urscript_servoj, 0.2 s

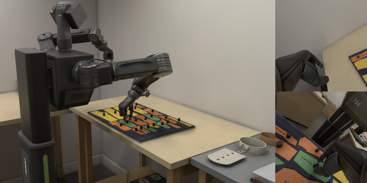R joints 97 21 -119 103 129 -72 -110, 345 -52 888, 2 -2 -100, -100 7 -2, 9, tips 12 21 105, 13 48 107, 5 37 60, -8 34 54, -18 33 49. L joints 145 74 -126 125 78 -81 66, 458 321 1120, 0 0 -100, -96 -30 0, 16, tips 12 -20 104, 12 -59 106, 6 -37 63, -8 -34 55, -18 -33 50. Torso joints 714. Base. Camera -525 -1407 1432, 55 80 -24, 82 -57 0
servoj([1.7004, 0.3643, -2.0710, 1.8058, 2.2451, -1.2596, -1.9133]) # right
rq_move(226) # right
set_thumb([0.012, 0.021, 0.105]) # right
set_index([0.013, 0.048, 0.107]) # right
set_middle([0.005, 0.037, 0.060]) # right
set_ring([-0.008, 0.034, 0.054]) # right
set_little([-0.018, 0.033, 0.049]) # right
servoj([2.5346, 1.2888, -2.1935, 2.1817, 1.3626, -1.4137, 1.1477]) # left
rq_move(205) # left
set_thumb([0.012, -0.020, 0.104]) # left
set_index([0.012, -0.059, 0.106]) # left
set_middle([0.006, -0.037, 0.063]) # left
set_ring([-0.008, -0.034, 0.055]) # left
set_little([-0.018, -0.033, 0.050]) # left
set_torso([0.714])
set_base([0.000, 0.000, 0.0000])

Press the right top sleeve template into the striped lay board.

servoj([1.7948, 0.3838, -2.0454, 1.8464, 2.3255, -1.3000, -1.9028]) # right
rq_move(189) # right
set_thumb([0.012, 0.015, 0.104]) # right
set_index([0.012, 0.059, 0.105]) # right
set_middle([0.005, 0.037, 0.061]) # right
set_ring([-0.008, 0.034, 0.055]) # right
set_little([-0.018, 0.033, 0.050]) # right
servoj([2.5349, 1.2901, -2.1937, 2.1830, 1.3619, -1.4140, 1.1479]) # left
rq_move(206) # left
set_thumb([0.012, -0.019, 0.105]) # left
set_little([-0.017, -0.033, 0.049]) # left
